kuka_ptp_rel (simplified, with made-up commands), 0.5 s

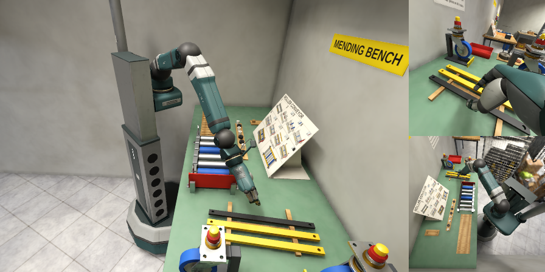R joints 96 63 77 -7 45, 15 -740 93, 39 -35 -85, -65 -76 1, 16, tips 15 25 124, 15 69 126, 6 43 74. Torso joints 750. Base. Camera -459 -1015 654, 54 66 -52, 78 -63 2

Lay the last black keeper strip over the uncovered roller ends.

PTP_REL {A1 -0.12, A2 -0.11, A3 0.18, A4 -0.10, A5 0.06}
GRIP(16.0)
SET_base({forward 92.1, left -6.4, turn_left -8.23})
